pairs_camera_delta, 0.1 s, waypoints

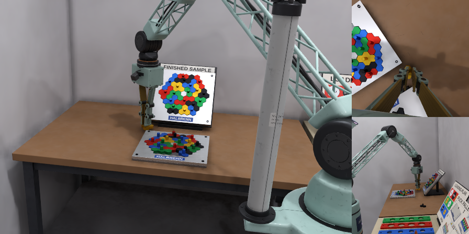R -129 12 1613, -6 94 33, -67 -28 69, 11. Base. Camera 609, 5 -94 -34

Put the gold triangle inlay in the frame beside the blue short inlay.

position x=+2 y=-15 z=-7 rotation rx=+0.0 ry=-0.2 rz=+0.0 grip=-11 | base forward=+0 left=+0 turn_left=+0.0
